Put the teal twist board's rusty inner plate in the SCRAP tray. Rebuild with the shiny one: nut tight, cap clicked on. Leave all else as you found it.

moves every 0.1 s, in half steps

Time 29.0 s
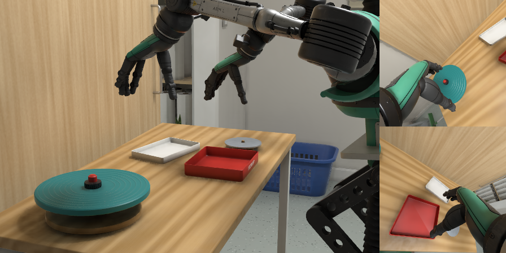C514 R522569611500600501417500556096t515488623i521606624m504606625r487607622l472604602e590511667 L475552533501600500583499445096t515512623i521394624m504394625r487393622l472396602e554517460

hold
R500492500 L500492500e503488500
R501476498e505480497 L501476498e506470500
R501458498502500501500e509466495 L504458498502500501500e505456497
R503446500e511454493 L504446498e503448497
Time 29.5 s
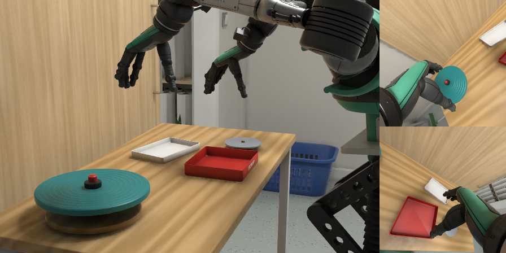C514 R521563611500600501417499556096t515488623i521606624m504606625r487607622l472604602e591508667 L475546533500600500583500445096t515512623i521394624m504394625r487393622l472396602e555513460

R503442500e512450492 L503442500e498446499
R501454498e509456495 L500454500e496452499
R499464502e508460494 L499462502e496454499
R497474503498500499500e507460495 L496472502498500499500e498450499
R499488502 Le499462502
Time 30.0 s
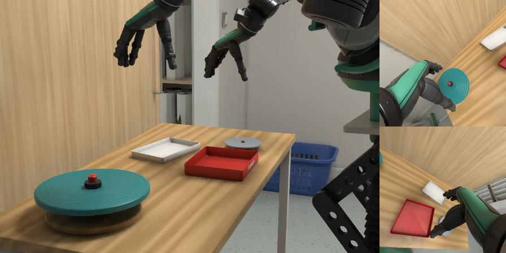C514 R522553611500600501417500556096t515488623i521606624m504606625r487607622l472604602e593496665 L475536532501600500583499445096t515512623i521394624m504394625r487393622l472396602e555500460

L499500502
hold
hold
hold
hold
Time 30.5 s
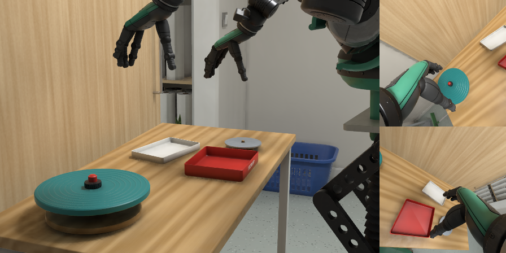C514 R521553611500600501417500556096t515488623i521606624m504606625r487607622l472604602e593495665 L475536533501600500583499445096t515512623i521394624m504394625r487393622l472396602e554498460

B500503504
B501510511
B501519519
B502527527
B502534536
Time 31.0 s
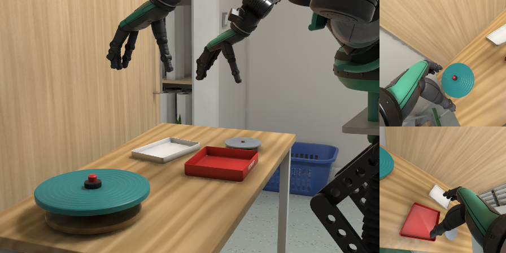C514 R514553598500600500414500550096t515488623i521606624m504606625r487607622l472604602e585495658 L472536518501600500586499450096t515512623i521394624m504394625r487393622l472396602e556498452

B502540544
B501546550
B502551554
L503498497 B502555558
B502558562
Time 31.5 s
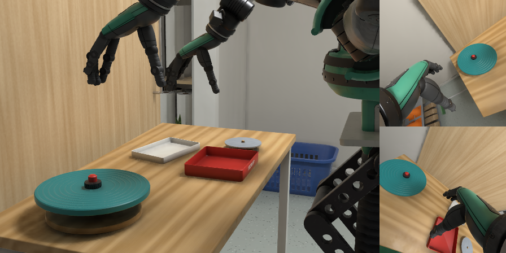C514 R496553557500600500406500533096t515488623i521606624m504606625r487607622l472604602e556495631 L470536470501600500594499467096t515512623i521394624m504394625r487393622l472396602e564498422

B502560564
B502560564
B501559563
B501557561
B502554558
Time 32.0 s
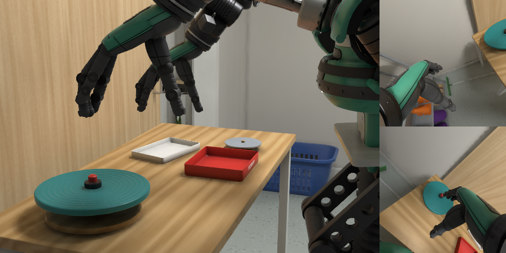C514 R486553504500600501401500512096t515488623i521606624m504606625r487607622l472604602e527495589 L480536413501600500599499488096t515512623i521394624m504394625r487393622l472396602e582498388

B502550553
B502544547
B502538540
B502531533
B502524525
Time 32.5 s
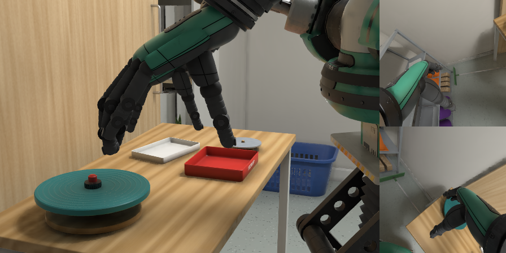C514 R485553468500600501400500497096t515488623i521606624m504606625r487607622l472604602e513495556 L492536378501600501600499503096t515512623i521394624m504394625r487393622l472396602e598498366

B501515517
hold
hold
hold
hold
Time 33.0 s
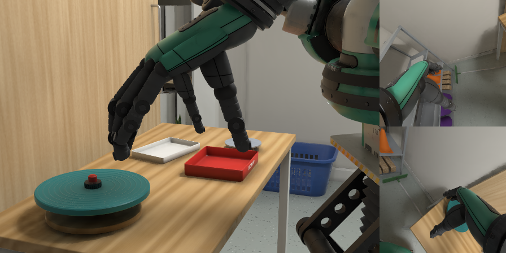C514 R485553465500600500400500495096t515488623i521606624m504606625r487607622l472604602e510495550 L495536374501600500600499505096t515512623i521394624m504394625r487393622l472396602e602498363

R504502495497502497500
R510506488492504491500
R520510485486506483500e499506507
R527514483478510474500e501502508
R535514480470514467500e500508516
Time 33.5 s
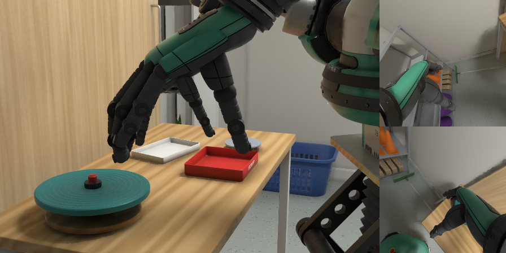C514 R490556460513598488401513500096t515488623i521606624m504606625r487607622l472604602e510496551 L495536374501600500600499505096t515512623i521394624m504394625r487393622l472396602e602498363

R543510471464520459500e500512518 Le502494501
R551504462457526451500e500514518
R554496457454532443500e498520522
R555480453450538435500e499522526
R552464450448546425500e501522527
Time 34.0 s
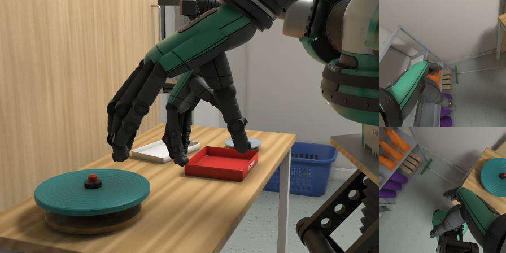C514 R505553448546570446421560510096t515488623i521606624m504606625r487607622l472604602e510500557 L495536374501600500600499505096t515512623i521394624m504394625r487393622l472396602e602497363

R542446449444552417500e503524531
R527424449444560408500e504524535
R506412455443566400500e506528536
R478400464445570391500e506532536 Le498506499
R448394478446572384500e509530539
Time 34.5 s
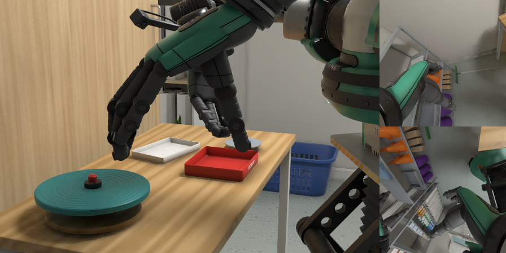C514 R507530435529494404498600493096t515488623i521606624m504606625r487607622l472604602e511506564 L495536374501600500600499505096t515512623i521394624m504394625r487393622l472396602e602497363

R420400496447574377500e509538536
R394408518448576373500e514534543
R373430539449576368500e515534541
R358456561449574365500e516532537
R352488580449574365500
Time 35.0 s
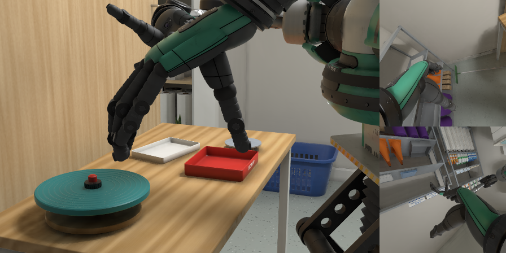C514 R473511444439473426564538433096t515488623i521606624m504606625r487607622l472604602e514513574 L495536374501600500600499505096t515512623i521394624m504394625r487393622l472396602e602498363

R356518596449572365500
R366546610449572368500
R380570621448574373500
R398592631449576377500
R418608638452580384500
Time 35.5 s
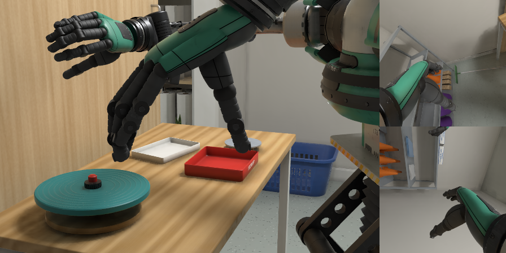C514 R441529475414546476500453412096t515488623i521606624m504606625r487607622l472604602e519520583 L495536374501600500600499505096t515512623i521394624m504394625r487393622l472396602e602498363

R440612640457582393500
R460610638465580405500
R477602633473574417500
R492590621478568429500
R504576610485562440500e514516514
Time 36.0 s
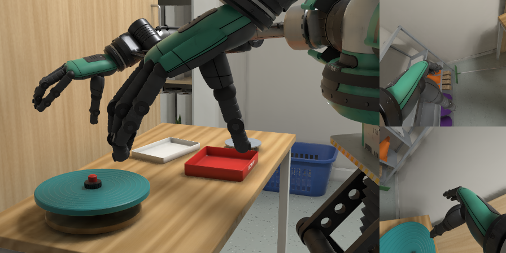C514 R435557508462592498419465453096t515488623i521606624m504606625r487607622l472604602e524525589 L495536374501600500600499505096t515512623i521394624m504394625r487393622l472396602e602498363

R511562596490554447500e511516509
R514552583493548455500e509512508
R516540568497540463500e506508505
R517534554499530470500e505508504
R516522540500522479500
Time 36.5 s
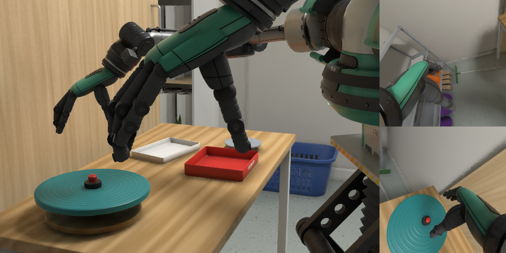C514 R440569527495600500401495486096t515488623i521606624m504606625r487607622l472604602e526528591 L495536374501600500600499505096t515512623i521394624m504394625r487393622l472396602e602498363

R511514527499516486500
hold
R502502504
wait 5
R501498498
hold
hold
R500500500
hold
hold
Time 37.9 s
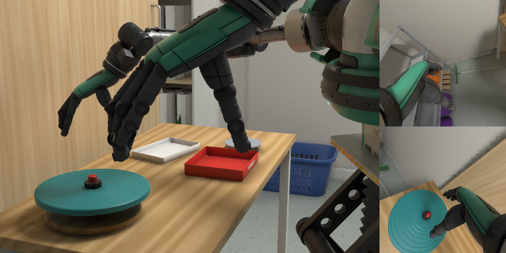C514 R441570529500600500400500492096t515488623i521606624m504606625r487607622l472604602e527528591 L495536374501600500600499505096t515512623i521394624m504394625r487393622l472396602e602498363

Ri501500500m501500500r500484501l500495503
Ri502500500r500456492l502471507
Ri502500500m502500500r502439465l507442491
Rr503455448l507443462
Rr502481461l503470453
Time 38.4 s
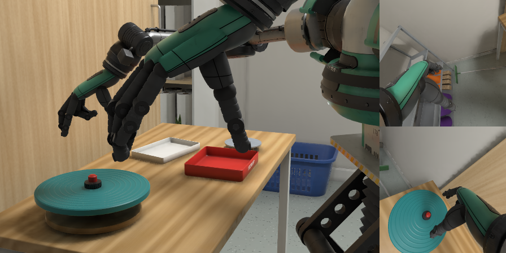C514 R441570529500600500400500492096t515488623i523606624m506606625r490540578l478538580e527528591 L495536374501600500600499505096t515512623i521394624m504394625r487393622l472396602e602498363

Rl501495470
Rl500501492
Rt500501500i500495501m500498500r500501495l500501497
R500502500t500507501i500490501m500493500
R500506500t500512501i500486500m500488500
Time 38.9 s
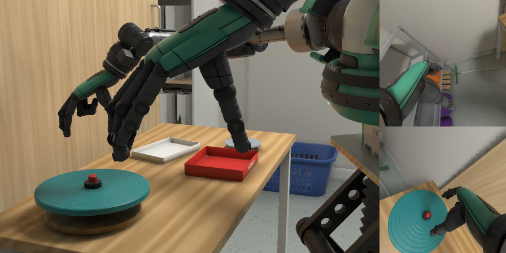C514 R441570529500600500400500492092t515493624i523597625m506601625r490540567l478539560e527528591 L495536374501600500600499505096t515512623i521394624m504394625r487393622l472396602e602498363

R501512498t500514501i501488500m500488500
R501514498t500512500i501488500m500488500
R502516501t500511500i500487500m500488500
R502518501t500513500i500488500m500488500
R502518501t500512500i500488500m500488500
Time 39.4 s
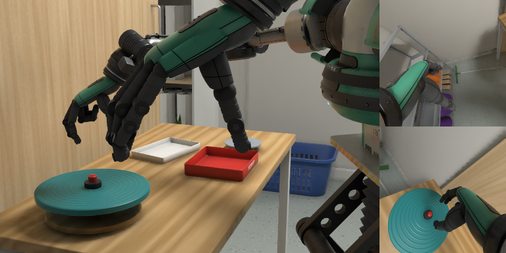C514 R441575529500600500400500492050t515513625i524576625m506581625r490540566l478539560e527530591 L495536374501600500600499505096t515512623i521394624m504394625r487393622l472396602e602498363

R501518498t500510500i500488500m500488500
R500518500t500509500i500495500m500488500
R502518501t500509500i500496500m500495500
R502518501t500503500m500495500
R502518501t500504500
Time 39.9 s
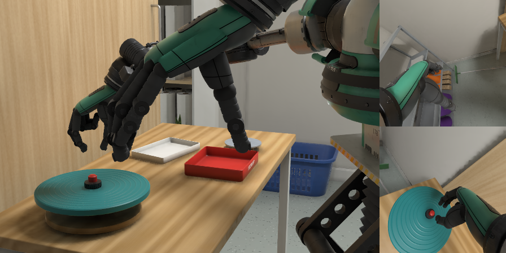C514 R442579529500600500400500492027t515525625i524567625m506568625r490540566l478539560e528531591 L495536374501600500600499505096t515512623i521394624m504394625r487393622l472396602e602498363

R503518500t500504499i499497499m500496499r500500499l501500499
R503518500t500501500i500499500m500499500r500500499l501500500
R501518498t500501500r500501500
R500518500r500500501
R502518501
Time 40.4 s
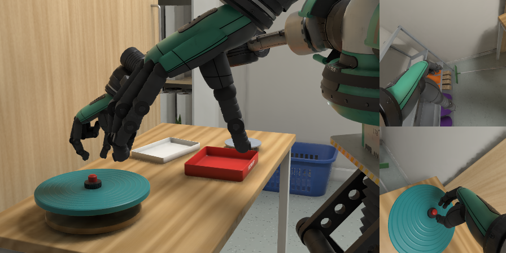C514 R442584529500600500400500492023t515527624i524566625m506566625r490540566l479539560e528533591 L495536374501600500600499505096t515512623i521394624m504394625r487393622l472396602e602498363

R502518501
R502518501
R501518498
R501518498
R503518500
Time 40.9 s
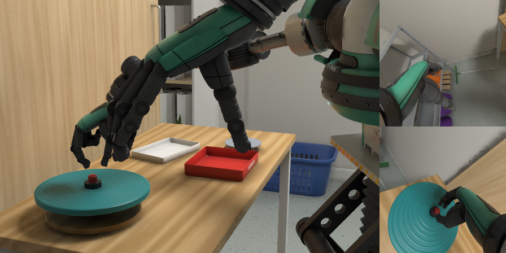C514 R442589529500600500400500492023t515528624i524566625m506566625r490540567l479539560e528535590 L495536374501600500600499505096t515512623i521394624m504394625r487393622l472396602e602498363

R502514501
R500510500
R500504500
hold
hold
R500500500
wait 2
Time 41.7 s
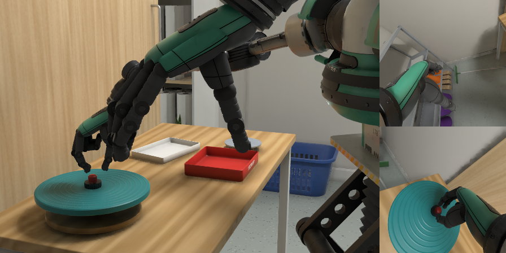C514 R442591529500600500400500492023t515528624i524566625m506566625r490540567l479539560e529536590 L495536374501600500600499505096t515512623i521394624m504394625r487393622l472396602e602498363

hold
R494512500
R490524502
R492532504501500498500
R496526502
R499518502
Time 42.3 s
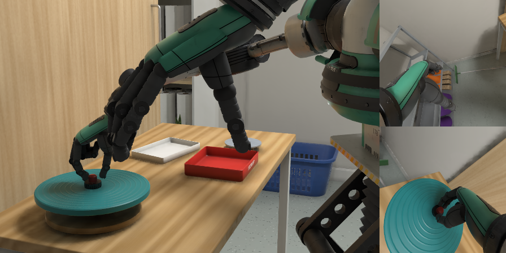C514 R441596530500600500400500492023t515528624i524566625m506566625r490540567l479539560e528538589 L495536374501600500600499505096t515512623i521394624m504394625r487393622l472396602e602498363

R500510500
hold
Ri500501500
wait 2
R502500501
R500498503t500503500i500498500m500497500
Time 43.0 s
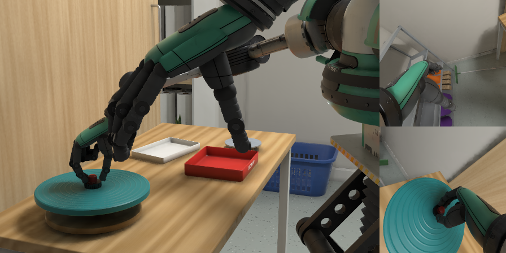C514 R441597530500600500400500492023t515528624i524566625m506566625r490540567l479539560e528538589 L495536374501600500600499505096t515512623i521394624m504394625r487393622l472396602e602498363

R499496502t500505500i500496500m500495500
Rt500505500i500495500m500495500
Rt500504500i500495500m500497500
Rt500504500i499500500m500500499
Rt500507498i499497499m500495498r500500499l500500499
Rt502520492i498490496m500488495r500500497l500500498
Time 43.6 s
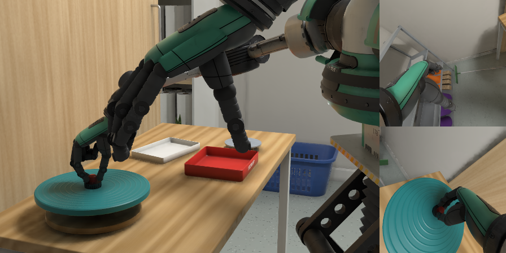C514 R440597530500600500400500492013t515534624i523562625m506562625r490540566l479539559e528538589 L495536374501600500600499505096t515512623i521394624m504394625r487393622l472396602e602498363

Rt504532485i498482493m499482492l500500497
Rt504534483i497481493m499482491r500500497
Rm499482491r500500497l501501497
R500496500i496482493r500500497
Rr500500497l501501498
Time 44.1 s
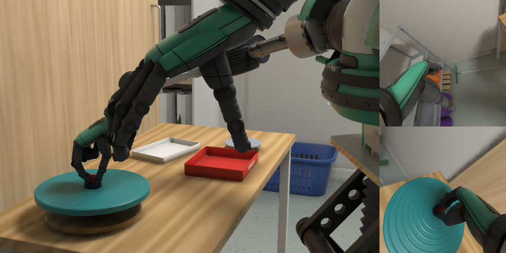C514 R441597530500600500400500492009t515536624i523560625m504560625r490540561l479540555e528538589 L495536374501600500600499505096t515512623i521394624m504394625r487393622l472396602e602498363

Rr500500497l500500498
R499494502
Ri497481492r500501497l500500498
hold
R499494502
Rr499501499l500501499
